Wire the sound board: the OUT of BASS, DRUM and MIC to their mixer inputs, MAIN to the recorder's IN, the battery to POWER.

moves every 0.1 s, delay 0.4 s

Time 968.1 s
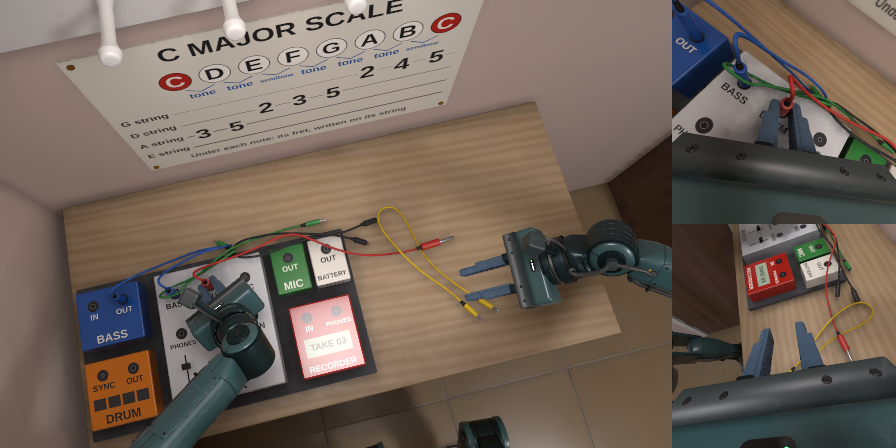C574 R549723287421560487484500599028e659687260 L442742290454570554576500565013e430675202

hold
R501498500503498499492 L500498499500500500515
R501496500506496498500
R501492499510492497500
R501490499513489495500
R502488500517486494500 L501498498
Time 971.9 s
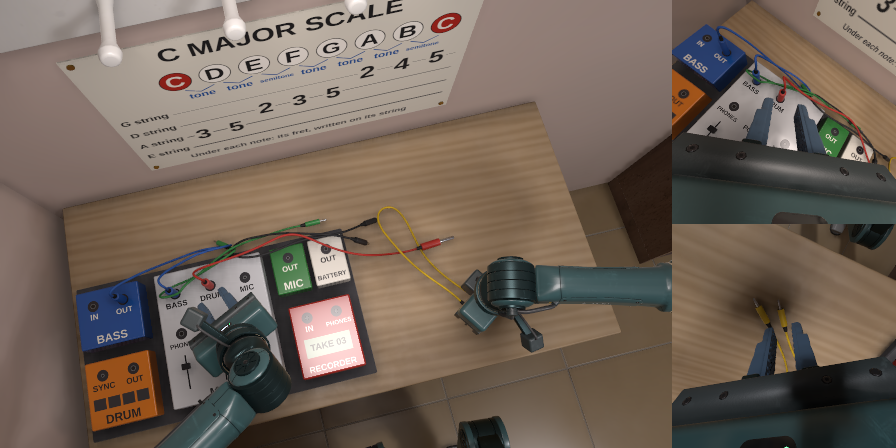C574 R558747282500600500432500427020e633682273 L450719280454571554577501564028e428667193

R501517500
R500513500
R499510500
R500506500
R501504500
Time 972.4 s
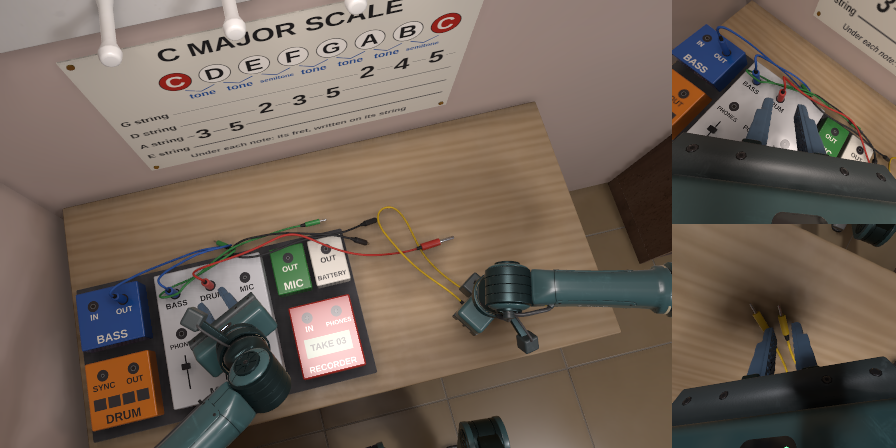C574 R559755282499600500431500428020e633685273 L450719280454571554577501564028e428667193

hold
hold
hold
R500500500500500500480
hold
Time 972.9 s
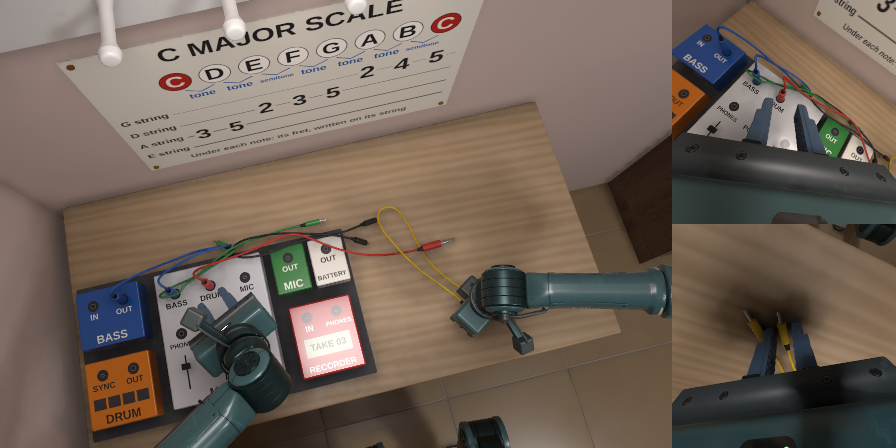C574 R559760282499600501431500428020e632687274 L450720280454571554577501564028e428667193

hold
hold
hold
hold
hold
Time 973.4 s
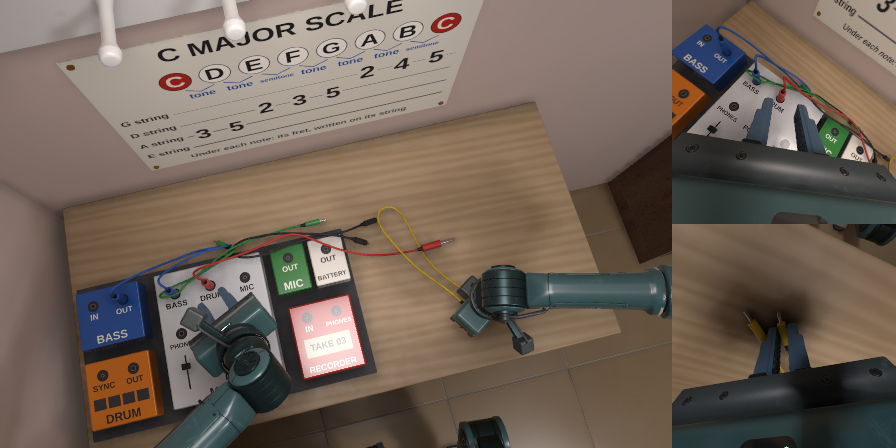C574 R559760282499600501431500428010e632688274 L450719280454571554577501564028e428667193

hold
R500495502500499500500
R500488504500498500500
R501479506500496500500
R502471508500494500500
R502466509500492500500
R502465511500491500500
R503469515500489500500
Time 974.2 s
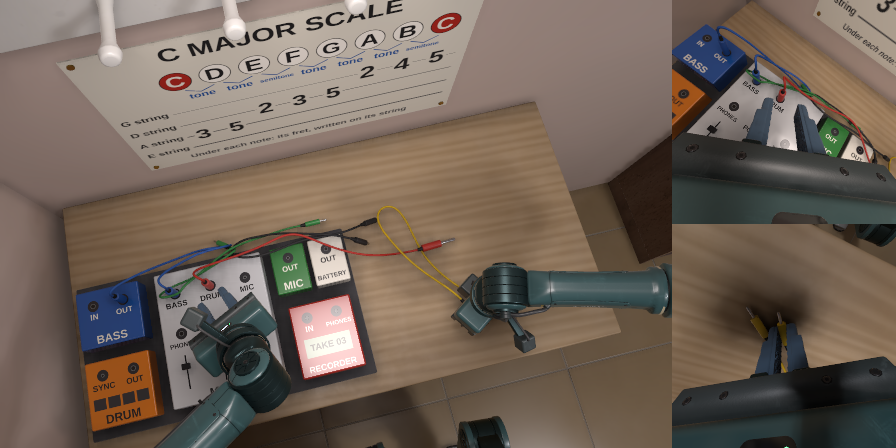C574 R559757283499600501432500427009e632686274 L450719280454571554577501564028e428667193

R504474520500486500500
R506482526500481500500
R506489531500477500500
R507495535500475500500
R507499536501475500500
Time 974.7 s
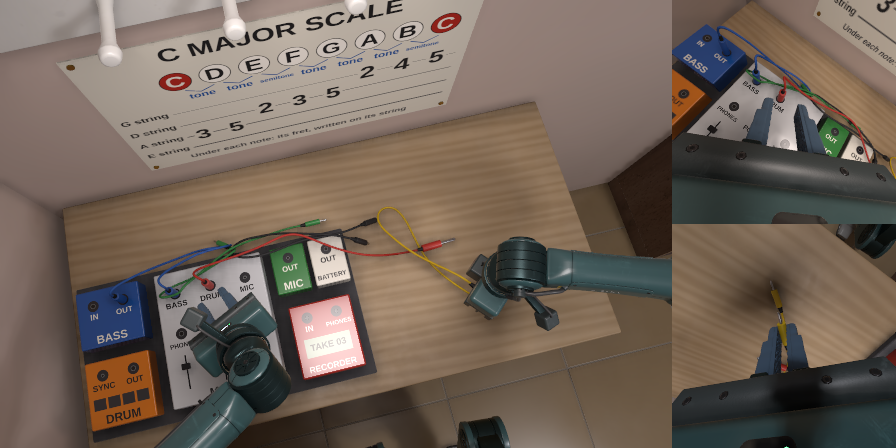C574 R560740289499600501445500417009e634679273 L450719280454571554577501564028e428667193

R507505537501477500500
R507512537501478500500
R507516537501479500500
R507518536501481500500
R506520532500483500500
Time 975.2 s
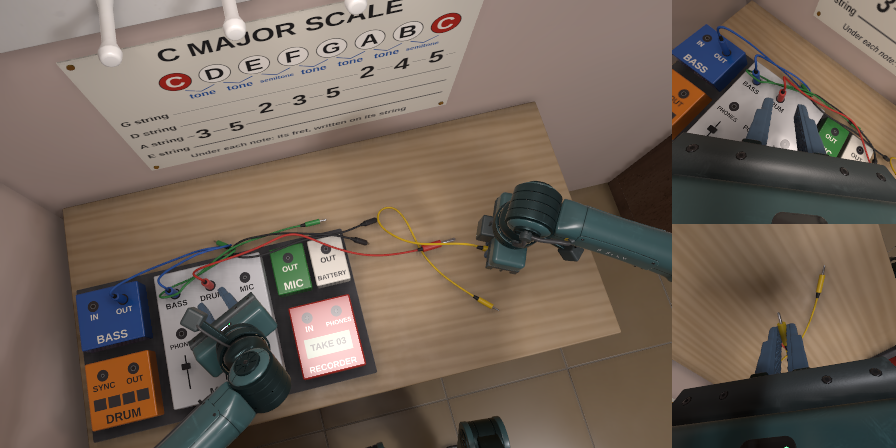C574 R564734306500600500484500401009e632678273 L450720280454571554577501564028e428667193

R505522527500486501500
R504524522501490501500
R503525518501492500500
R502525514501494500500
R502523511501495500500
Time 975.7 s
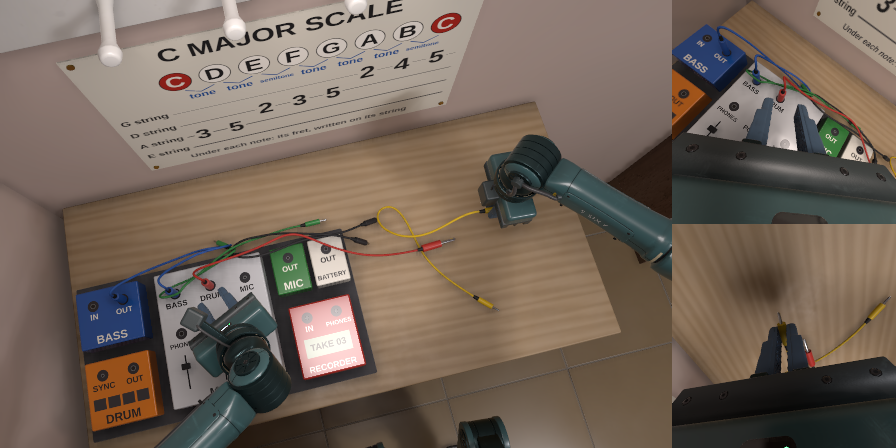C574 R568743326500600500521500402009e624684275 L450719280454571554577501564028e428667193

R502519507
R501515504500499500500
R500509502
R500505500
hold
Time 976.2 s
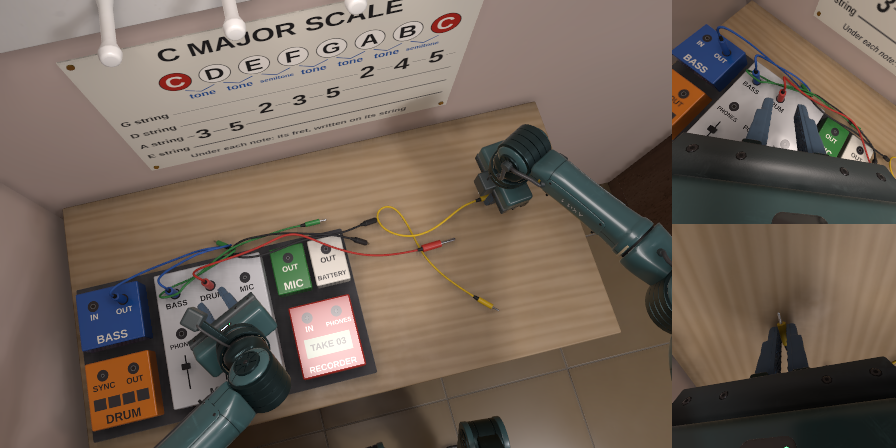C574 R570756335499600500535500406009e616691276 L450720280454571554577501564028e428667193

hold
R500505500500500500517
hold
hold
hold
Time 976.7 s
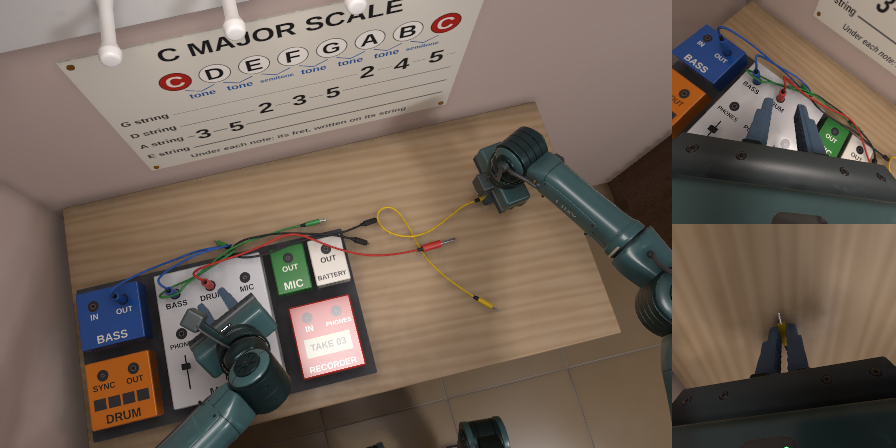C574 R570759336499600500536501407009e614693276 L450719280454570554577501564028e428667193

hold
hold
hold
hold
R501502497
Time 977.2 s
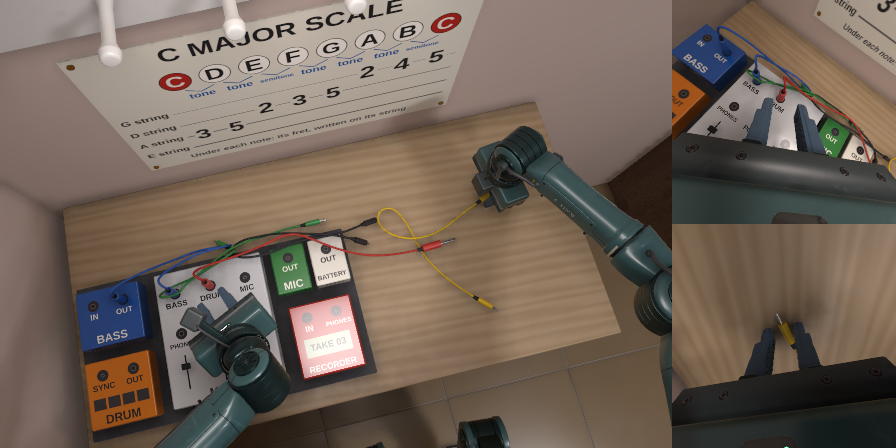C574 R570760337499600501536502407025e614693276 L450720280454571554577501564028e428667193

R501497497
R501488498
R500477499
R500472499
R500470500
R500475500
R500483500
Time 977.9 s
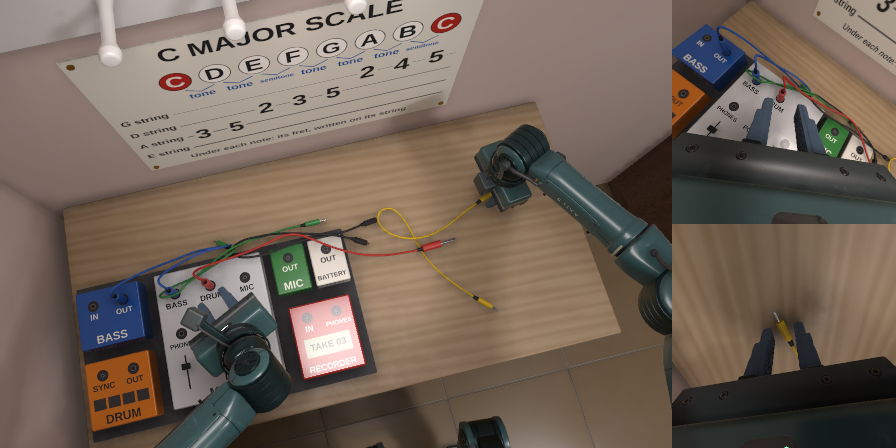C574 R570756336499600500536501407026e615692276 L450719280454571554577501564028e428667193

R500491500
R500496500
hold
hold
R500497500503500500500 L501496500500499497503
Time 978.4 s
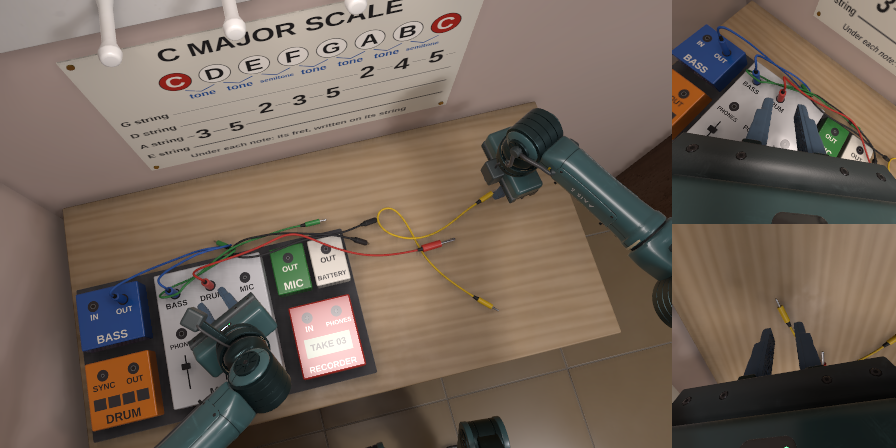C574 R570744336499600501536501407026e616685276 L450719280454571554577501564028e428667193

R499492500506500501500 L504491501501498494500
R499486498511500503500e526488497 L508485502502497488500
R497482496516501504500e534484494 L512480504502495483500
R495480492521501505500 L519476506502493479500
R493481489524500506500 L527475509502493476500
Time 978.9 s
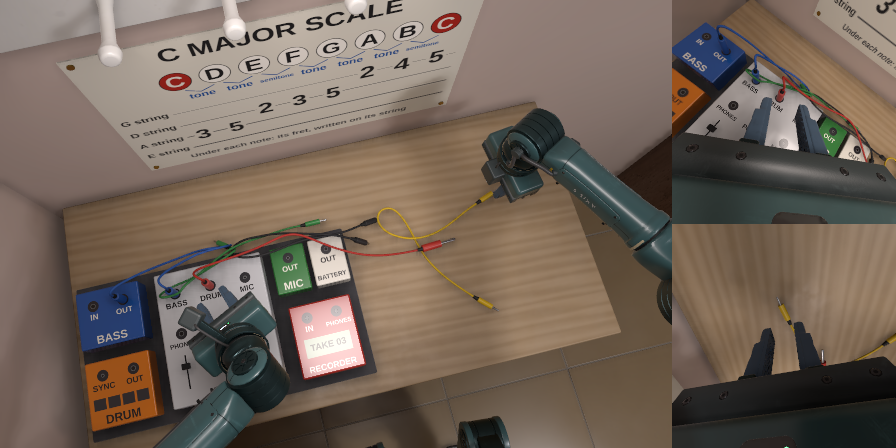C574 R570742336499600504536504407026e618684276 L451718280456572554576498565031e428667193

R493485487525500506500 L534478512500492475500
R492489487524500506500 L539483513499491474500e509488517
R492493489521500505500 L543488515498491475500
R493495491519500504500 L546491517497491476500
R496498494513500503500 L548498517495491476500
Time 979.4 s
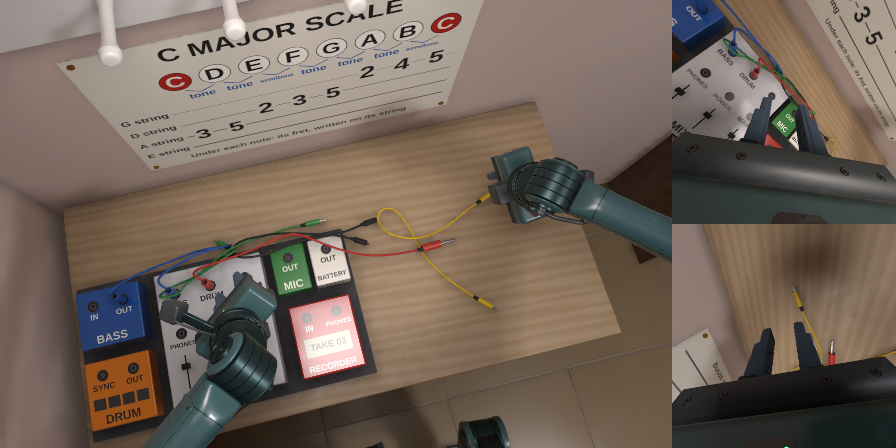C574 R567732332491591540534540415026e635678272 L461706284478582553561469573031e429664193

R498498498507500502500 L548502517494491477500
R499499500503500501500 L548506517494492478500e516502528
L548510517493492478500e516505527
L547515517491491478500e516510527
R500500500 L546520517490491479500e516515527
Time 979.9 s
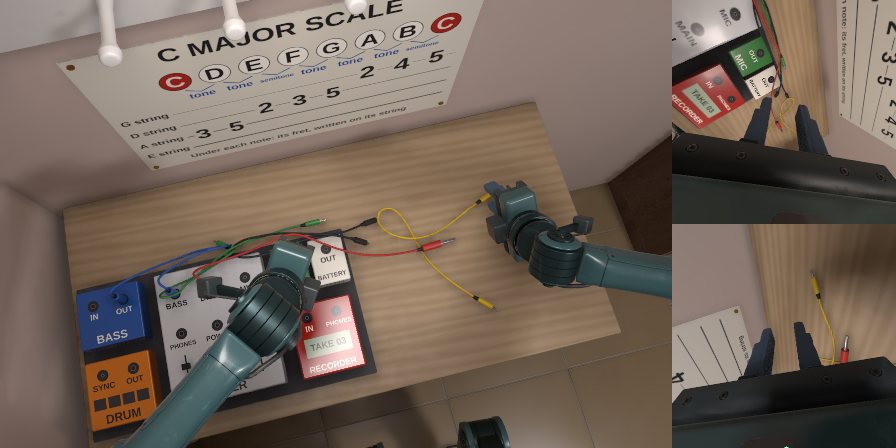C574 R564729327484572568529569434026e644678269 L486702293510588546528453584031e435660206

L543525515490492480500e515519525
L539529513489492480500
L534533512488493481500
L530537510487493482500
L524541508488494484500
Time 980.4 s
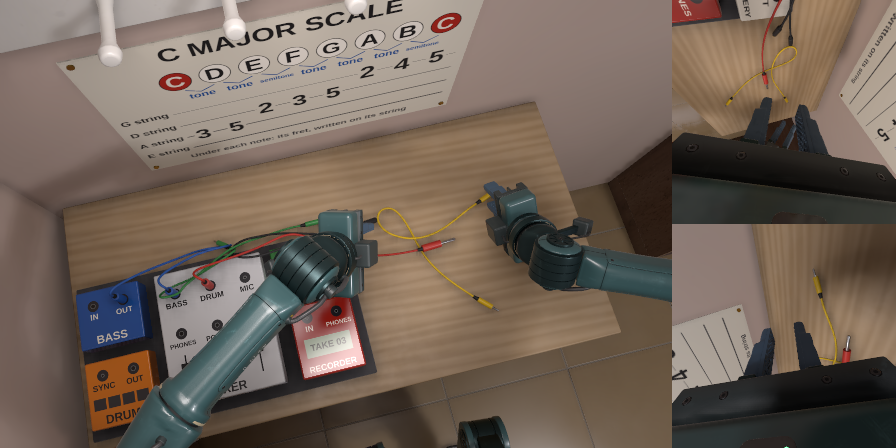C574 R564729327483571569529570435026e645679269 L512710302539585536495463593031e444664221

L518542506490495486500
L512539504493496490500
L508535503495498494500
L504525502497499497500
L502515500
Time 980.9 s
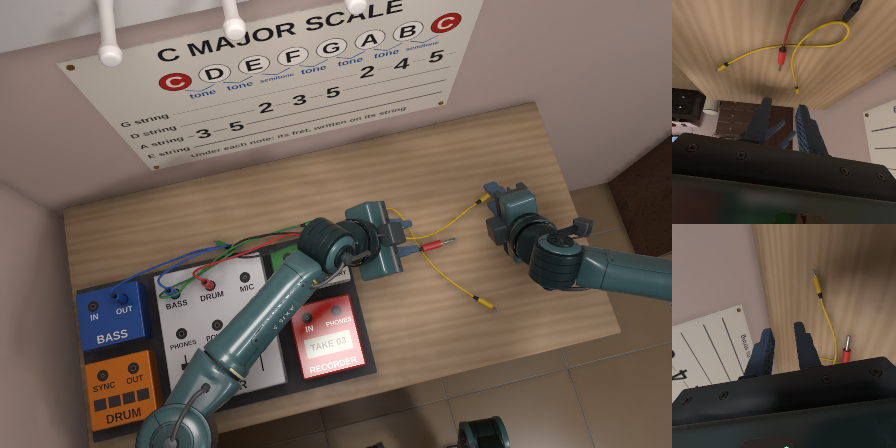C574 R564729327483571569529570435026e645679269 L529730308562575524474491596031e452681232

L500507500
hold
hold
hold
L502502500500500501488
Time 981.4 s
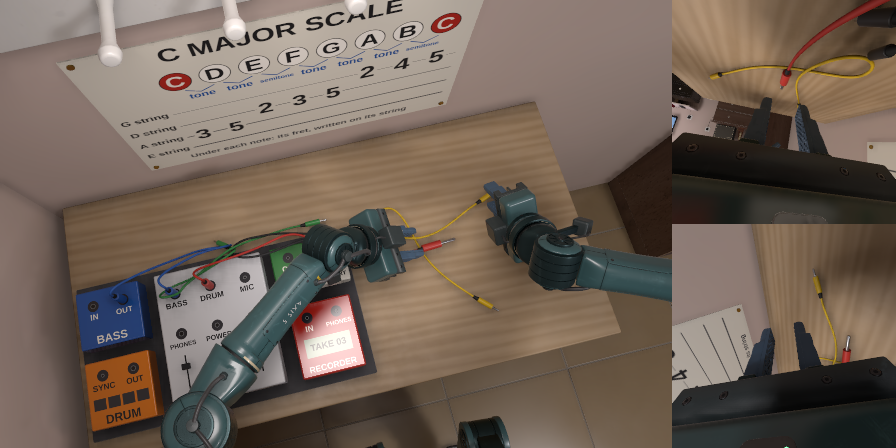C574 R564729327483571569529570435026e645679269 L533745308567571521470500596031e456693235

L505506501
L510511503500500502500
L514516504499499503500
L516519504499499503500
L515519503499500503500
L511517503500500502500
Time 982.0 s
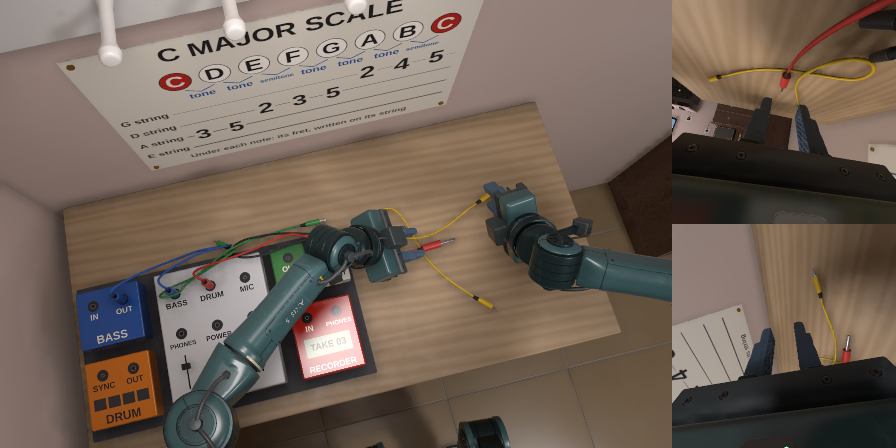C574 R564729327483571569529570435026e645679269 L533746309567572521470500596031e457693235

L508515503e510504505
L505513502
L502509501
L500506500
L500503500
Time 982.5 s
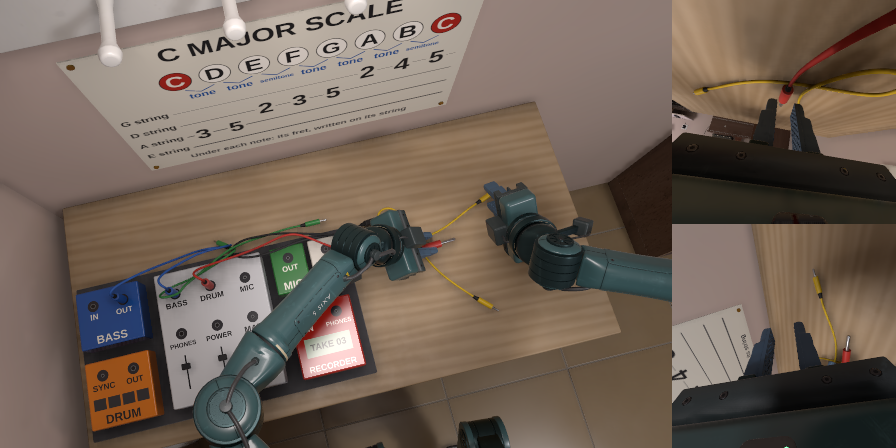C574 R564729327483571569529570435026e645679269 L541755311563575520470500595019e465697240

hold
hold
L500502500499500500482
L500501500
L500501499
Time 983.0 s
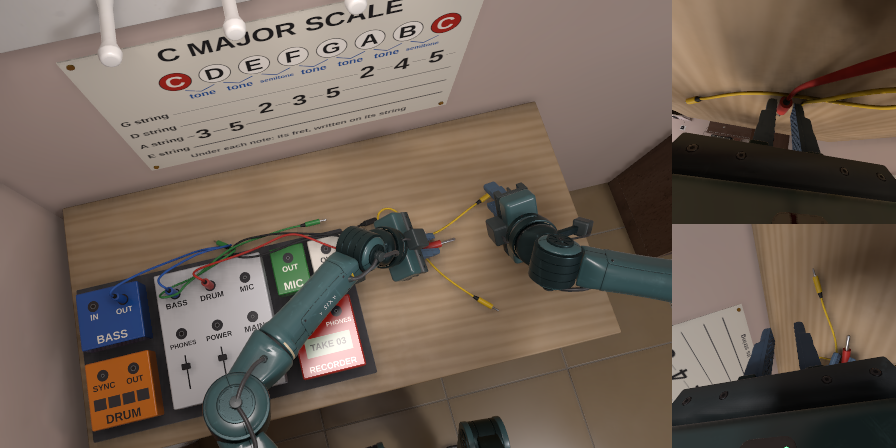C574 R564729327483571569529570435026e645679269 L542759311563575521470499595019e466698241

hold
hold
hold
hold
L500495499
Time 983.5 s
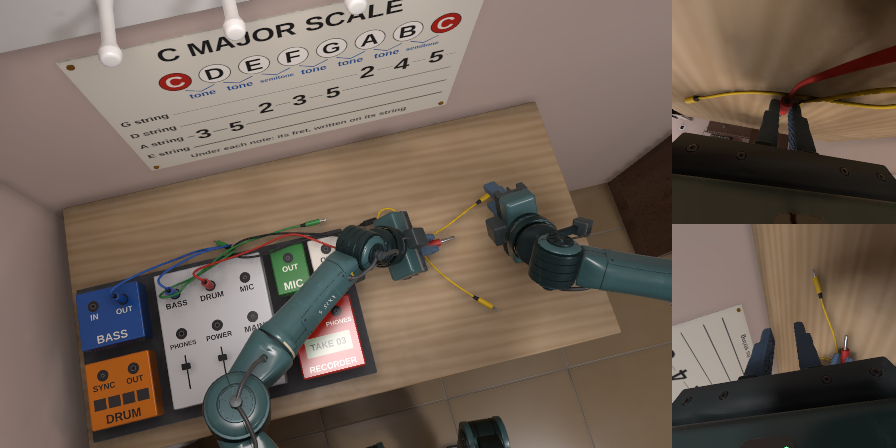C574 R564729327483571569529570435026e645679269 L542759312563575521470499595012e466698241

L498487499
L496475501501500500500
L493464500
L489456499501500501500
L484453499501501502500
L478454499501501504500
L473458498502501507500
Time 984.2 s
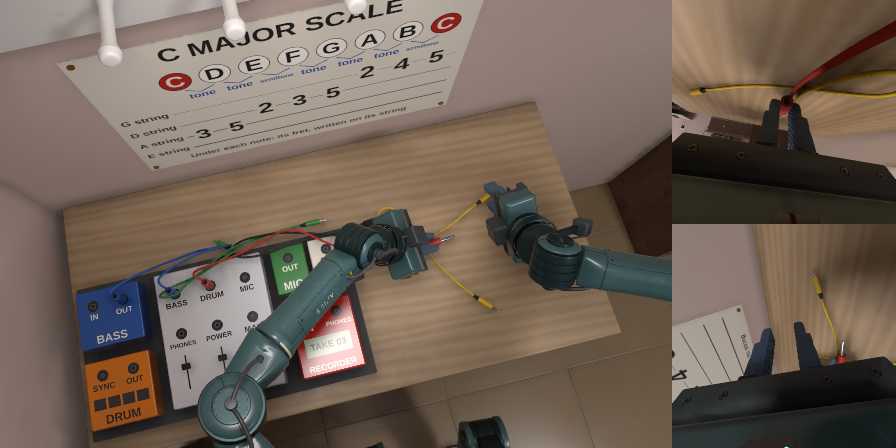C574 R564729327483571569529570435026e645679269 L541754311563575521470499595012e465695240

L468462498503502510500
L463465499504503513500
L459470499504503514500e491471488
L455472498504503515500
L453476497504504516500
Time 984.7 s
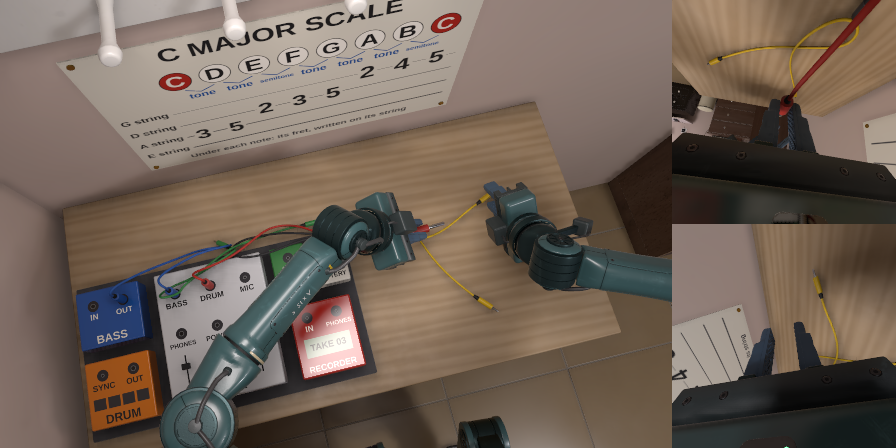C574 R564729327483571569529570435026e645679269 L531729311558578522471495595012e457680236

L451479497504504516500
L450482497503503516500
L449485497503503516500
L447488496502504516500
L446491495502504515500e491490486
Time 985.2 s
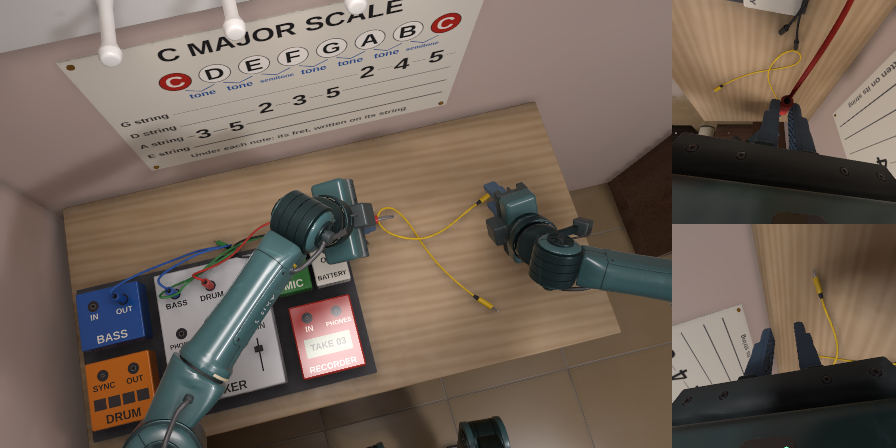C574 R564729327483571569529570435026e645679269 L508712310537589526480480596012e452666229

L446493495502504515500
L446495494501504516500
L446498492500503516500
L446500490500503516500
L447504487500504517500
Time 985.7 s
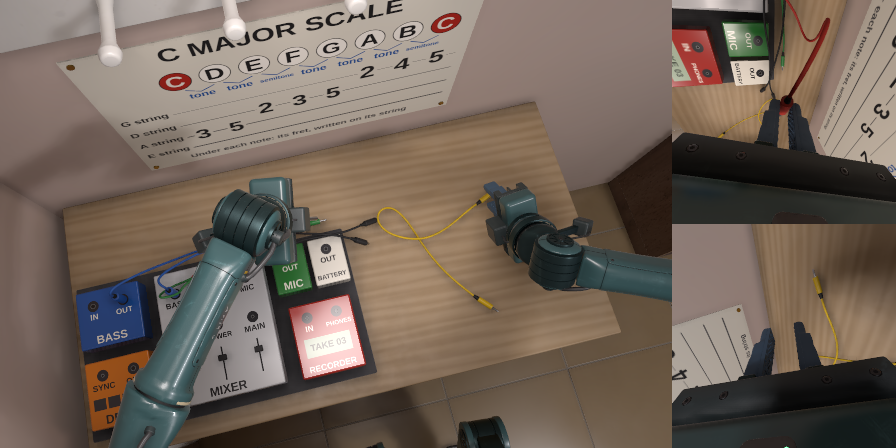C574 R564729327483571569529570435026e645679269 L479704307511595529495472596012e446660222

L448506484499504517500e487499480
L450509480498504517500
L454512476498504517500
L458515471498504517500
L463517467498503517500
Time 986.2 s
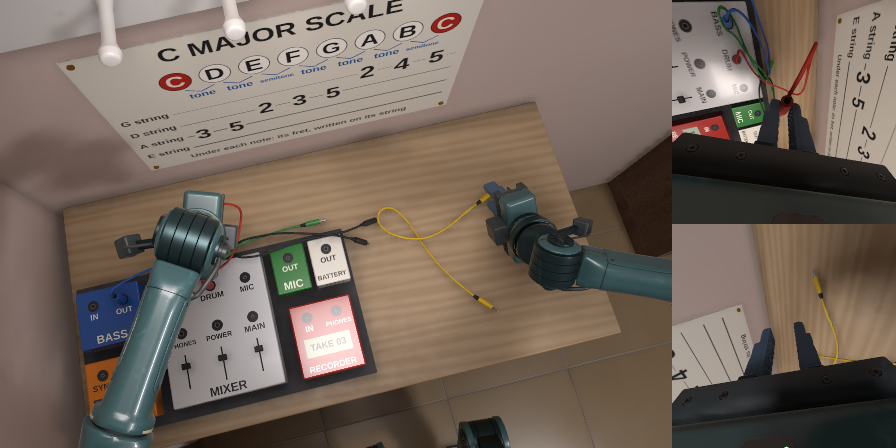C574 R564729327483571569529570435026e645679269 L449704302484594529511472595012e440659213

L469519463497503516500
L475521460496503515500
L481522457496502515500
L486522457496501514500
L491521462497501511500
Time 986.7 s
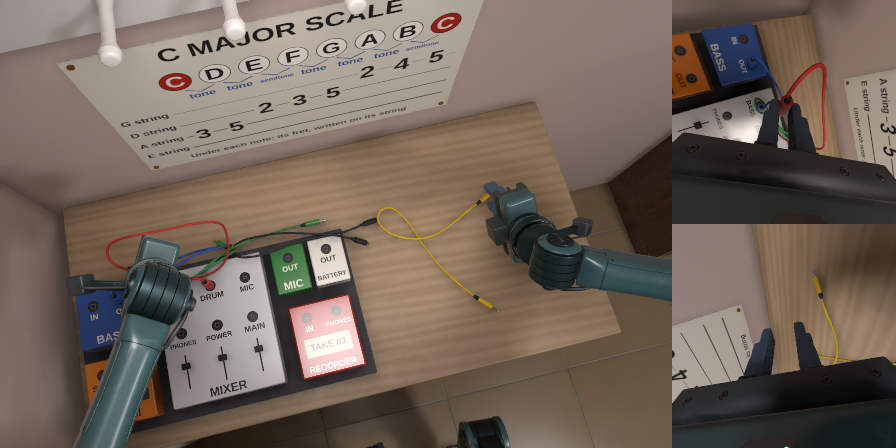C574 R564729327483571569529570435026e645679269 L424711287457586528526482595012e431662198

L494520468497501508500e494522476
L497519475498500505500e496520482
L499517482499500503500e498513487
L500514487
L500512490
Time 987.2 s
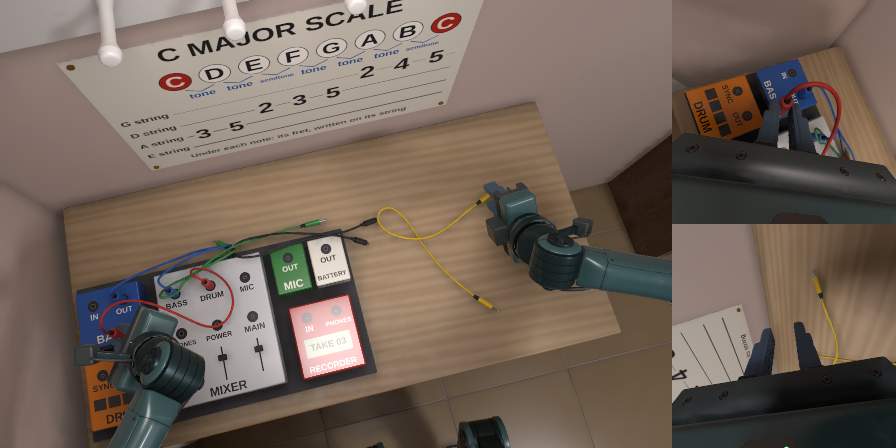C574 R564729327483571569529570435026e645679269 L414722265437573526533496594012e425672180

L500508493
L500505496
L500502499
hold
L500500500
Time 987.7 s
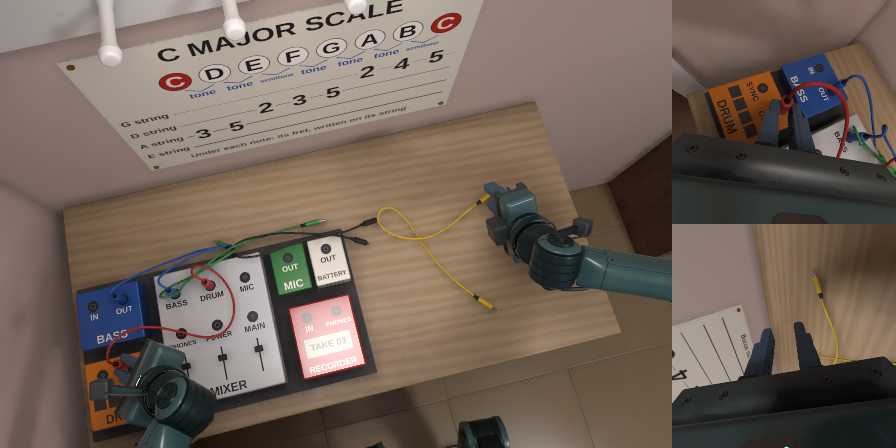C574 R564729327483571569529570435026e645679269 L414731255433570524534500594012e423679173

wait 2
L499501500500500501500
L497503501500500502500
L496505501501500502500
L497506501501500502500
L499506500
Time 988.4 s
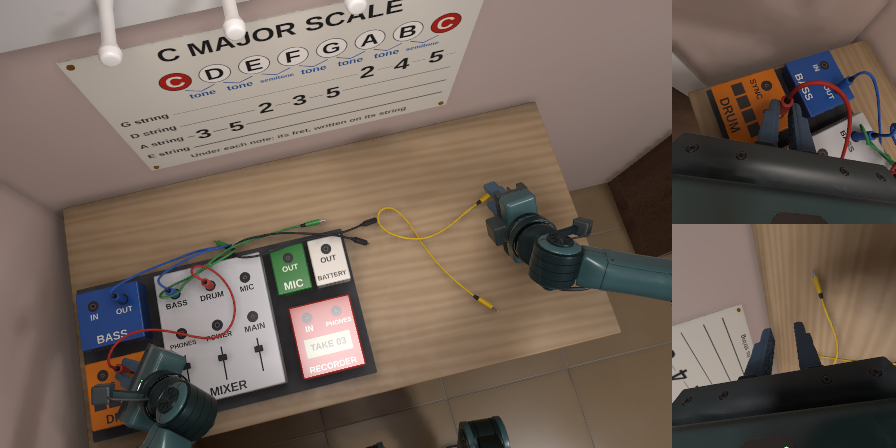C574 R564729327483571569529570435026e645679269 L414732254433570524534500594012e423680172

L500505500
L500506500
L500507500e500504503
L500506500e500505502
L500504500
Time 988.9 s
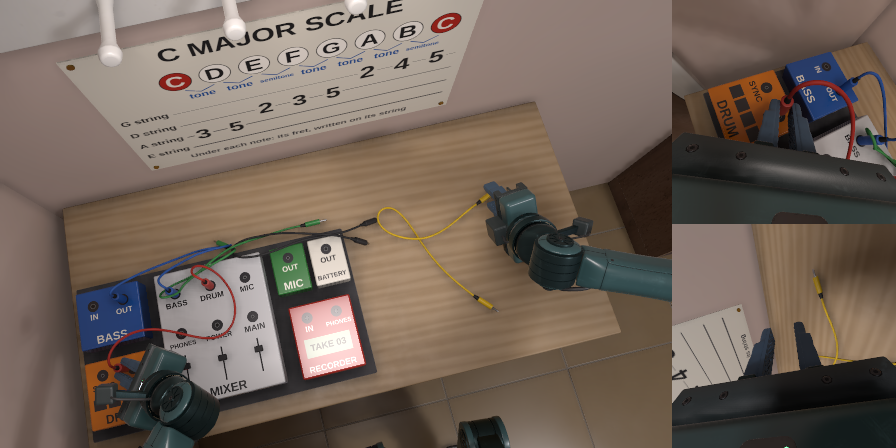C574 R564729327483571569529570435026e645679269 L412735254431568525534500594012e423680172

hold
hold
hold
L500503500
L500506500
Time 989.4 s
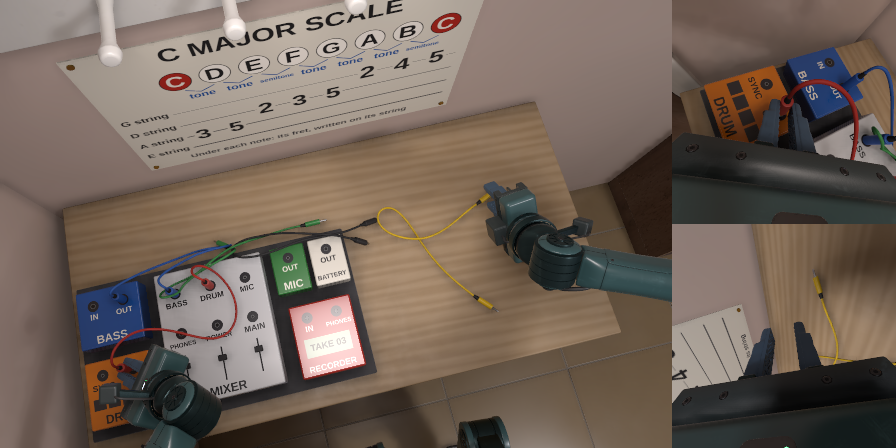C574 R564729327483571569529570435026e645679269 L412738254431568525534500594012e423681173

L500510500
L500514500499500499500
L500516500
L501517499499500498500
L501517499499500497500
L501514499
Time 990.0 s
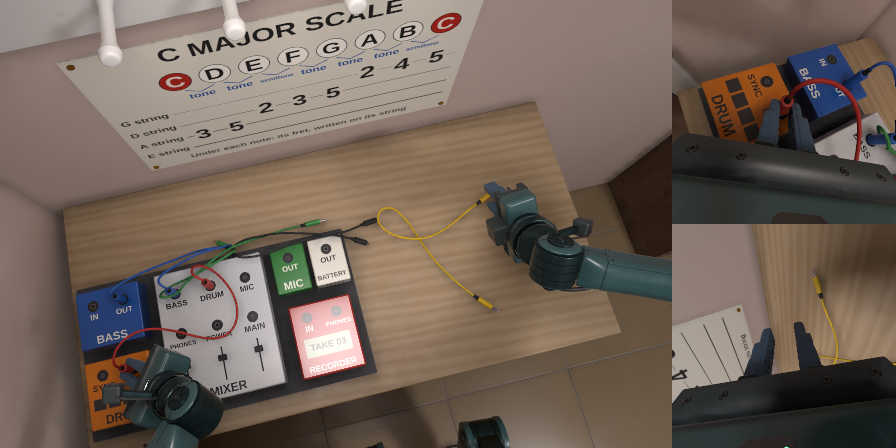C574 R564729327483571569529570435026e645679269 L412741254431568525534500594012e423682174

L501515499
hold
hold
hold
L501510499
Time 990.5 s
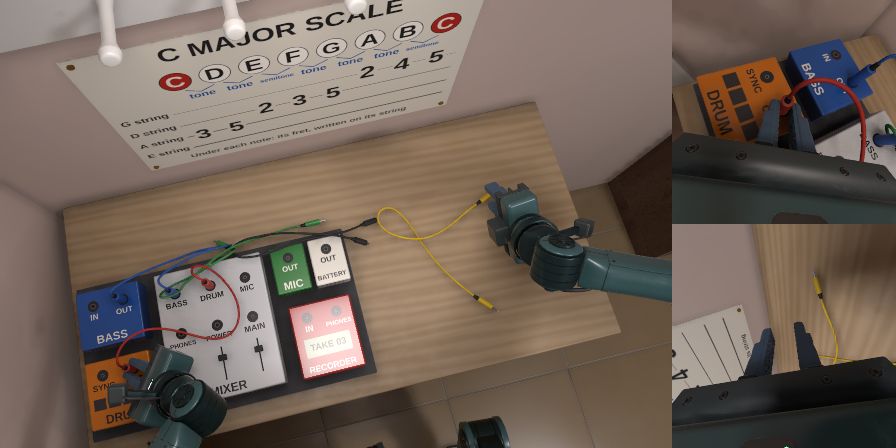C574 R564728327483570569529570435026e645679269 L412743254430567525533500594013e423682175

L501506499499501497500
L500502499499501498500
L500499499499500499500
L500498499
hold
hold
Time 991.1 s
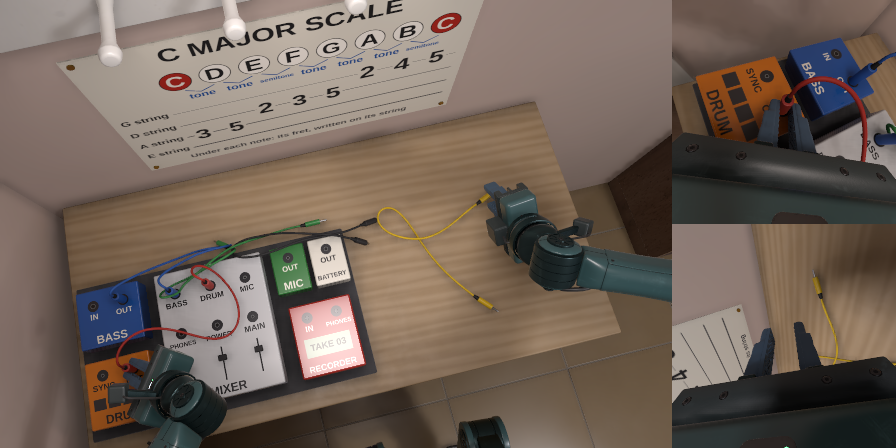C574 R564729327483571569529570435026e645679269 L412744254430567525534500594013e423682175

L500498500500500500515
hold
hold
hold
hold
hold
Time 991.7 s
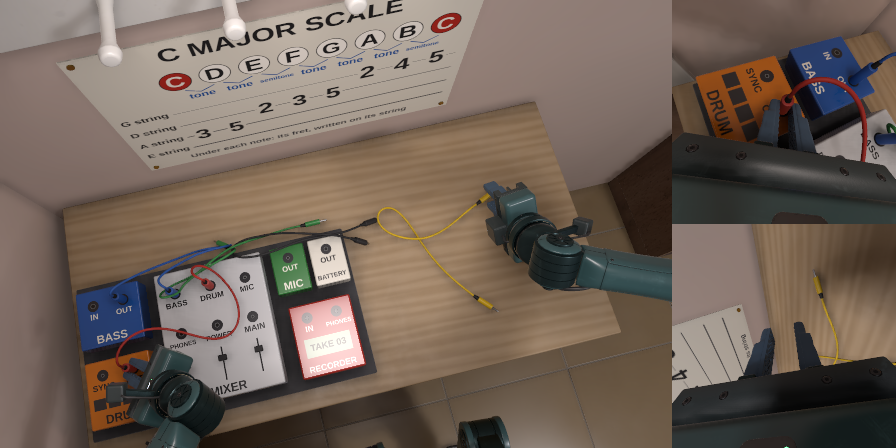C574 R564729327483571569529570435026e645679269 L412744254431568525534500594016e423682175

L501499499
L503497498
L507491497
L511485496
L514478495
L517472494
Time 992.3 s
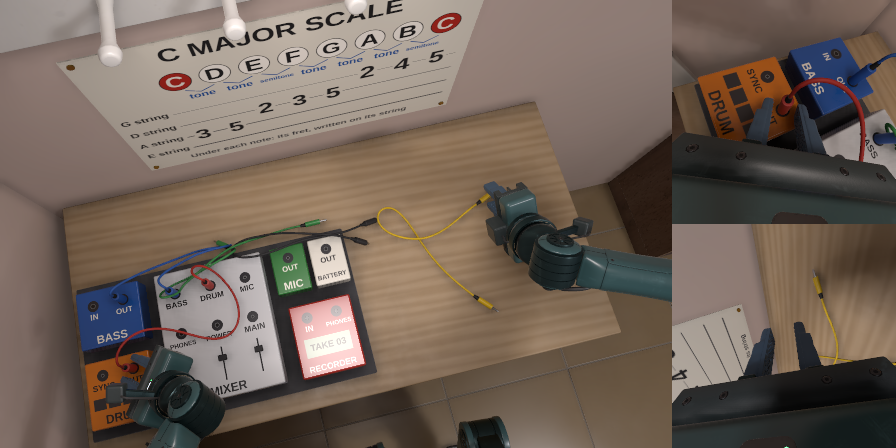C574 R564729327483571569529570435026e645679269 L413743254431568525534500594028e423682174

L517467494501499500500
L515464495503496498500
L511466498507492496500
L507470501510488493500
L505474504513485490500e501490504
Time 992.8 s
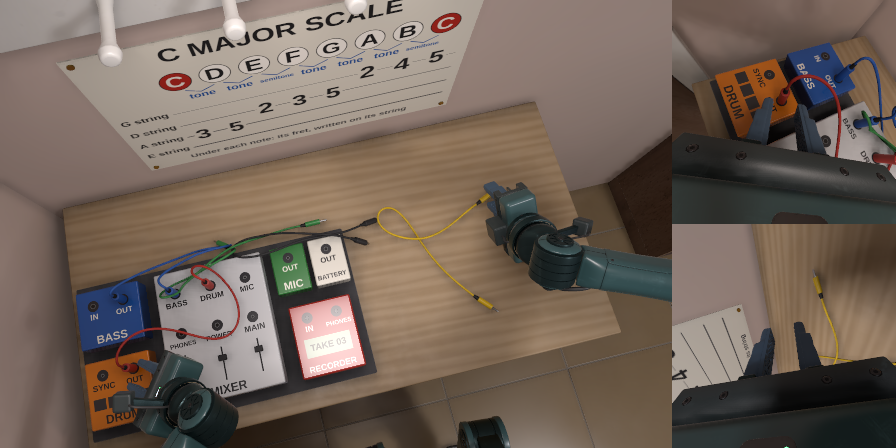C574 R564729327483571569529570435026e645679269 L420731251431568525534500594028e423681172

L503477508515482489500
L502481511516480489500
L503483513515479489500
L504484515515479489500
L505486518515479489500
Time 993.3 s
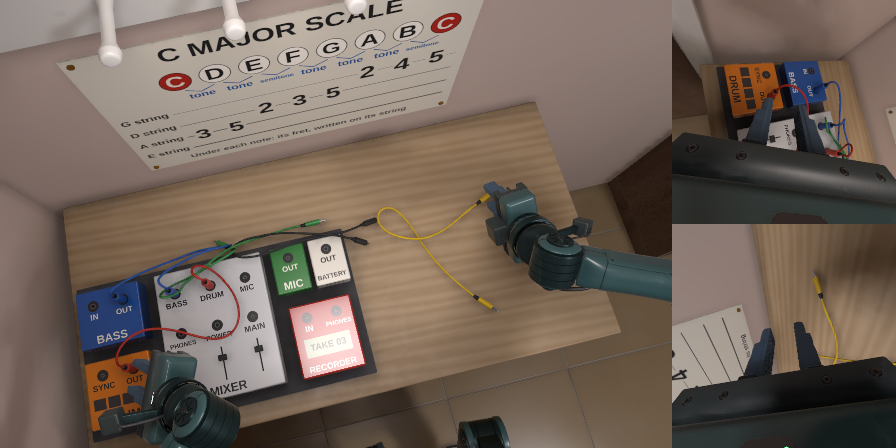C574 R564729327483571569529570435026e645679269 L425714252435572524512479597028e424677173

L506489520514479489500
L506490522514479489500
L506492523514478489500
L506494524514478489500e507490521
L507496525513478490500
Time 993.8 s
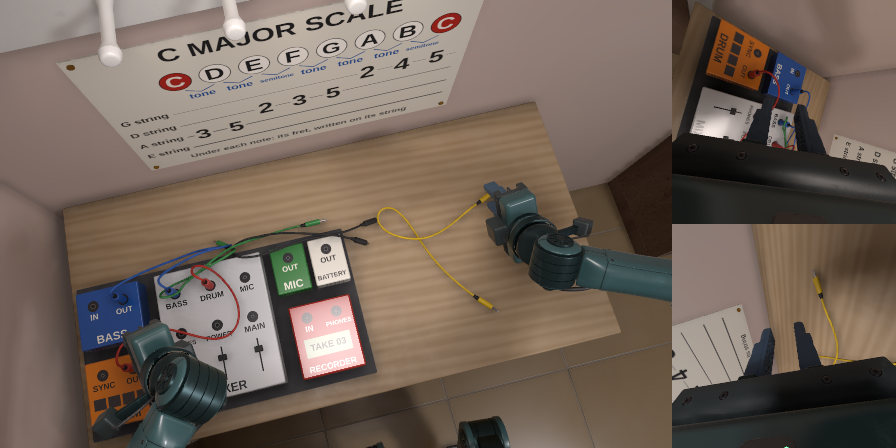C574 R564729327483571569529570435026e645679269 L427705260442579521467454583028e425672182

L507497526512477490500
L508500527512477490500
L508502527512477490500
L507504527511476490500
L507506526510476490500
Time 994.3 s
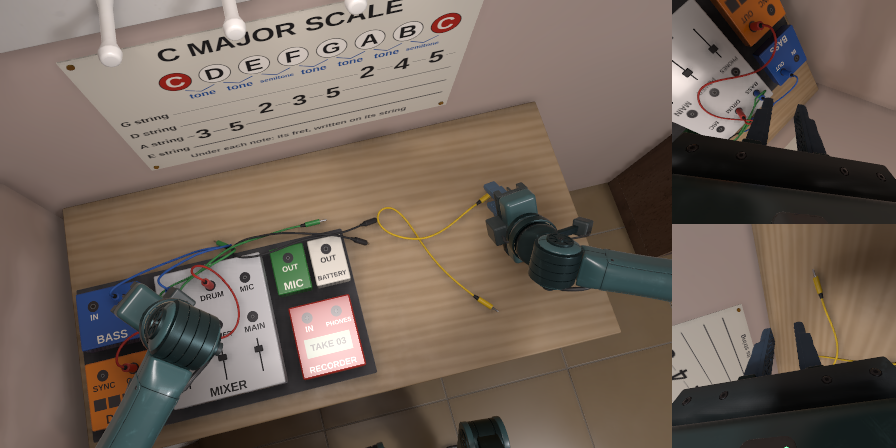C574 R564729327483571569529570435026e645679269 L431702274450585518429448547028e428667194

L507508526510476491500
L507510526510476491500
L507513525510475491500
L507514524509475491500
L507516523508475491500
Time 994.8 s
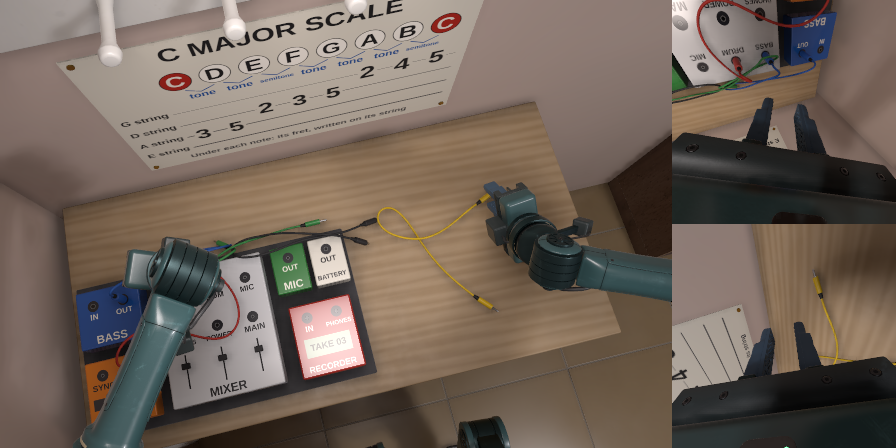C574 R564729327483571569529570435026e645679269 L435704288458590515409458498028e434666208

L506519521507474491500
L505522519507474491500
L505524517507474492500
L504527515506475492500
L504530514506476492500
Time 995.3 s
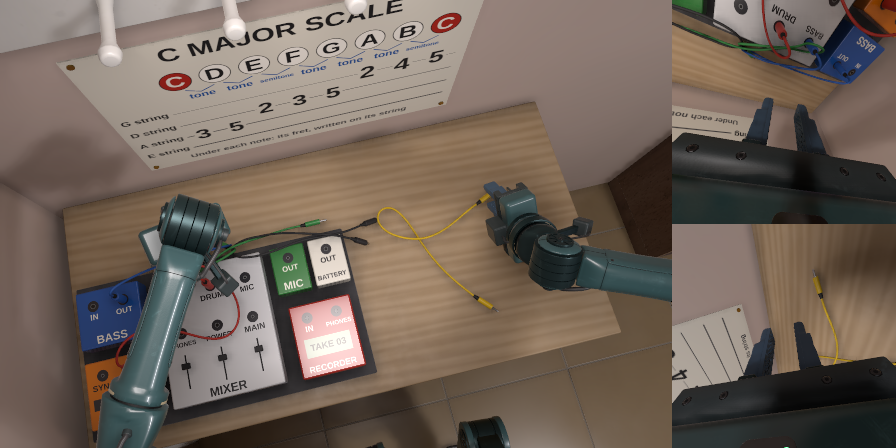C574 R564729327483571569529570435026e645679269 L439712302467594512417478449028e442670221

L503531511505479494500
L501530507503485496500
L500526505502491497500
L500519503501496498500
L501510501
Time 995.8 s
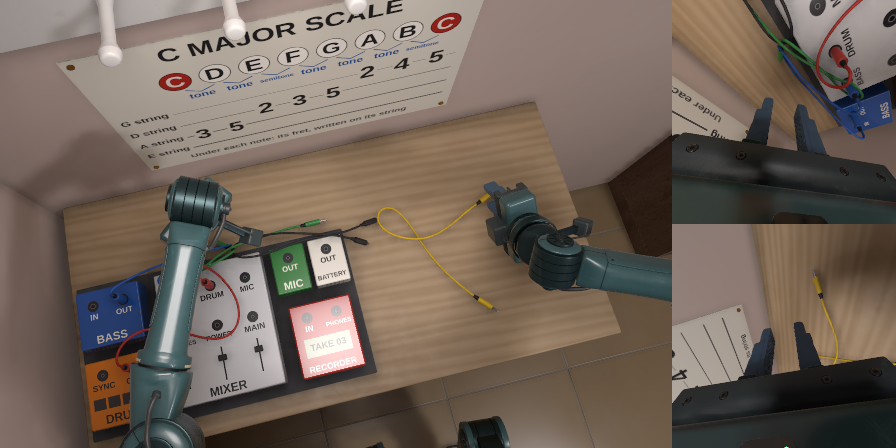C574 R564729327483571569529570435026e645679269 L441727310476597510448496414028e449677229

L501504500500500500500
hold
hold
L498506501500501501494
L497514501
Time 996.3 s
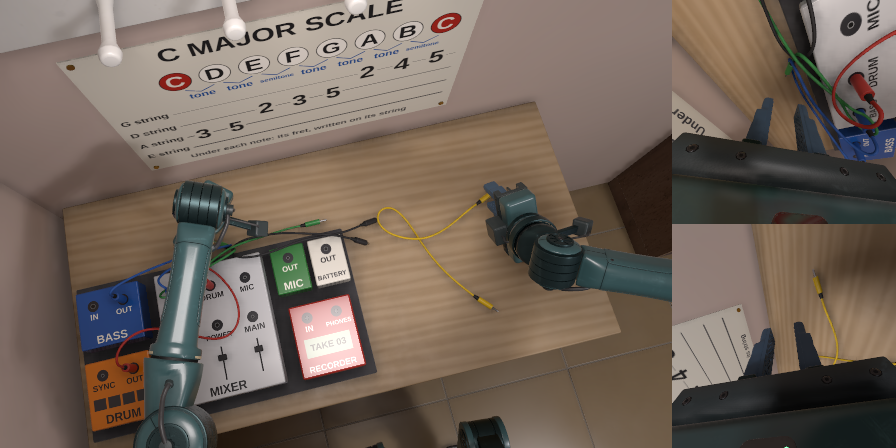C574 R564729327483571569529570435026e645679269 L441738312479597510459500409028e451683232

L496522501501502502500
L496527501501503502500
L497527500501502501500e499509499
L500523500
L503518499
